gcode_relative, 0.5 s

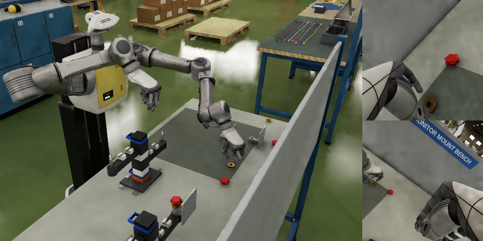R 565 -281 355, 0 0 -100, 100 1 0, 0, tips 18 43 132, 18 56 136, 7 48 73, -11 45 65. L 801 -11 31, 0 0 -100, -94 33 0, 20, tips 16 -25 122, 17 -75 123, 7 -47 80, -11 -43 71. Base. Camera 1228 -1190 940, -44 75 -50, 86 51 1

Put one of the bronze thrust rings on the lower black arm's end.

T2 G91 G1 X-0.1 Y-1.4 Z-0.5 A0.0 B0.0 C0.0 S22.1
T2 M100 (middle) 0.0 0.1 -0.9
